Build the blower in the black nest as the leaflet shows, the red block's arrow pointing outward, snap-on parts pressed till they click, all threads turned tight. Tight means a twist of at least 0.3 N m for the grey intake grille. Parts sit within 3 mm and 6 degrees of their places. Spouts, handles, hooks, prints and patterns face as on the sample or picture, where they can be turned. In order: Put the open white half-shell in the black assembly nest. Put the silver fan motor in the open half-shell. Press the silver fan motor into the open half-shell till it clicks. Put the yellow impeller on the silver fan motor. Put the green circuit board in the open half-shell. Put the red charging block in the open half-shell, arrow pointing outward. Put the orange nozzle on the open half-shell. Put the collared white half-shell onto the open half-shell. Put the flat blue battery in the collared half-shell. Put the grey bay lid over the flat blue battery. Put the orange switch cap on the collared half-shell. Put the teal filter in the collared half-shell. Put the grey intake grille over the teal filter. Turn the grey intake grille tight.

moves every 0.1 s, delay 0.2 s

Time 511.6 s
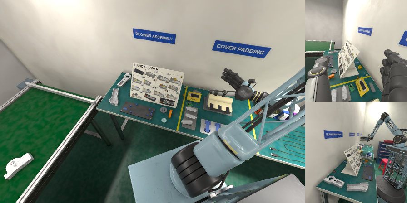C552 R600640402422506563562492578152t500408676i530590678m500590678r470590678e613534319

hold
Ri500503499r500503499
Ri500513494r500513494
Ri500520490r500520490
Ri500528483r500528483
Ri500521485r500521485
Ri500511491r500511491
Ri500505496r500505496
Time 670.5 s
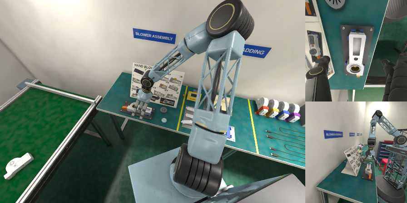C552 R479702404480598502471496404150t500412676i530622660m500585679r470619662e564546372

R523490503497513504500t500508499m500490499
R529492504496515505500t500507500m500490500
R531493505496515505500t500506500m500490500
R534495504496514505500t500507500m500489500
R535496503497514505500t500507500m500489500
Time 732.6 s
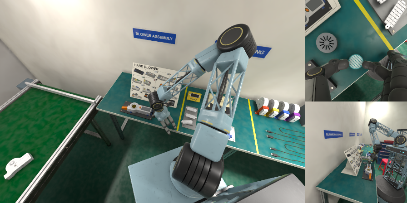C552 R520717382525597509552495415034t500469658i530596675m500526660r470607671e583566380

R465465515500496499500e479480495
R456471519500495499500e473490504
R450478522499495500500
R448483523500495500500
R447486523500495500500
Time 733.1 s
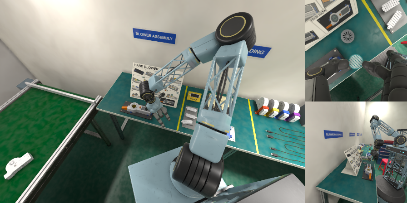C552 R500700391524596511559494419034t500469658i530595676m500526660r470608671e573558379

R447489523500495500500e466511517
R447493524500496501500e466515518
R448498523500495501500e464516517
R449505522501495500500e462519517
R455511519501495500500e464522516
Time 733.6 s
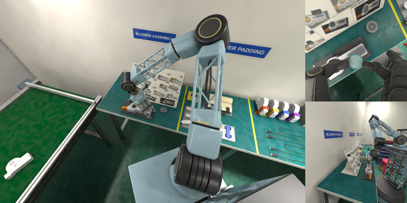C552 R473697403524596512566493425034t500469658i530595676m500526660r470608671e554564387

R468518514e473522514
R482521509501498500500e483519511
R493520504
R498514501501499501500
R501507500
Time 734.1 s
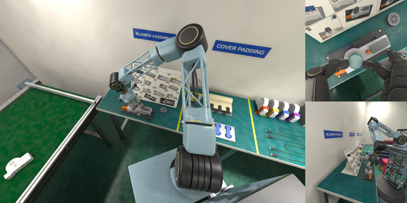C552 R460705408524596514569493428034t500469658i530595676m500526660r470608671e541574394

hold
R500500500
hold
hold
R500501500498500503500
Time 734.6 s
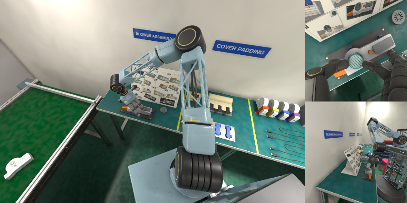C552 R461706408523596514569494428034t500469658i530595676m500526660r470608671e541575394

R501502500496500505500
R502503500496500507500
R501503500496499507500
R500504499
R500505500
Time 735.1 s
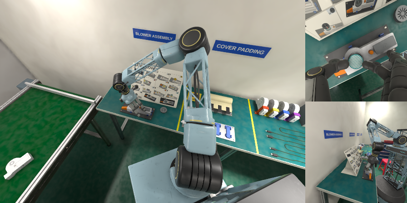C552 R461708408514599508570496428034t500469658i530595676m500526660r470608671e548577395

R501505501
R502502502501500499500
R502501501503500497500
R500501500504500495500
R498501499505500495500
